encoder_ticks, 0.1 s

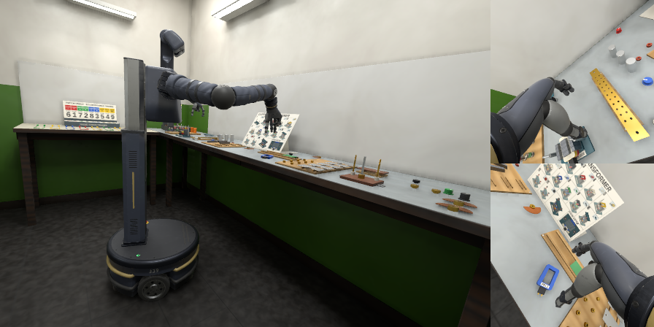R joints 73 56 -63 93 89 -66 -14, 590 -251 973, 1 0 -100, 69 72 1, 96, tips 15 -12 123, 23 106 124, 6 106 125, -10 41 66, -21 39 60. L joints 78 124 -73 108 92 -57 7, 307 635 1028, 1 3 -100, -94 -35 -2, 85, tips 15 3 124, 24 -96 125, 7 -97 126, -10 -41 66, -21 -39 60. Torso joints 653. Base. Camera 53 -1392 1025, 33 92 -19, 94 -32 8
2873,2686,1333,3104,3060,1295,1894,96,15,-12,123,23,106,124,6,106,125,-10,41,66,-21,39,60,2938,3459,1216,3281,3100,1404,2133,85,15,3,124,24,-96,125,7,-97,126,-10,-41,66,-21,-39,60,653,0,0,2048

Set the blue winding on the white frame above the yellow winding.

2798,2682,1315,3095,3027,1377,1868,96,15,-12,122,23,106,124,6,106,126,-10,41,66,-21,39,60,2927,3408,1246,3358,3046,1383,2245,85,15,3,124,24,-96,125,7,-96,126,-10,-41,66,-21,-39,60,653,0,0,2048
